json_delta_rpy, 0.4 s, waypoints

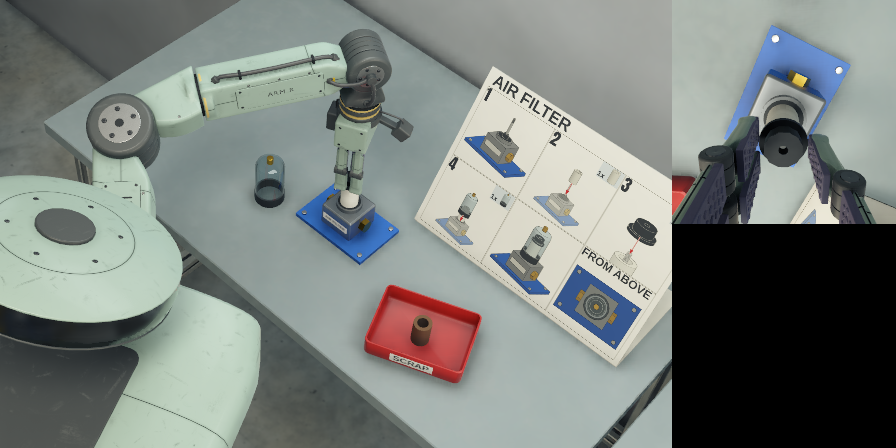R 742 -141 983, 0 0 -100, 100 0 0, 34. Base. Camera -441 -416 2341, 61 15 -78, 31 -95 6

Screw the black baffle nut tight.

{"arm": {"position": {"x": 0.0, "y": 0.2, "z": 0.6}, "rotation": {"roll": 0.1, "pitch": 0.0, "yaw": -0.2}, "grip": 0.14}, "base": {"forward": 0.3, "left": 0.4, "turn_left": 0.0}}
